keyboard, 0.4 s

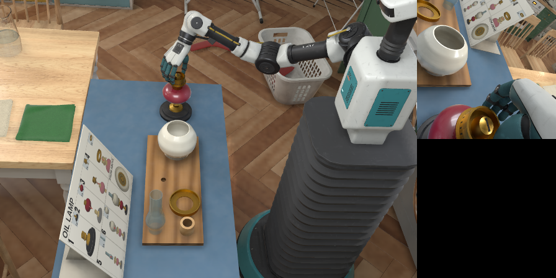R -12 1168 1414, 0 100 0, -59 0 -81, 53, tips 15 12 124, 21 81 125, 4 80 126, -12 79 122, -28 80 109. Base. Camera 2121, 7 73 68, 100 -9 0

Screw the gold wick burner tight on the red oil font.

> e16 x19 thumb 1 22 -7 index -1 -15 -3 middle 1 -10 -2 ring 0 -3 0 little 0 -3 0
